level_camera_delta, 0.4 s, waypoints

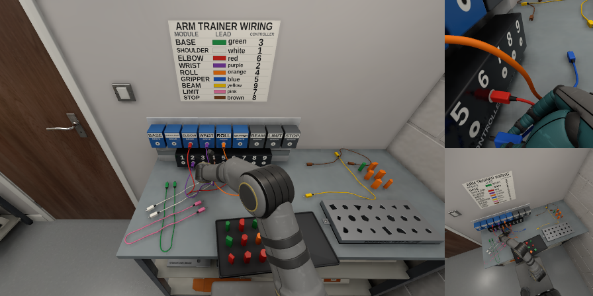R 3 606 576, -20 62 76, 95 33 -2, 2, tips 13 28 104, 13 48 106, 6 38 54. Base. Camera 667, 0 63 77, 100 0 0

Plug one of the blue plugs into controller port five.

R504502510498499499498t500506498i501493498 B500501500
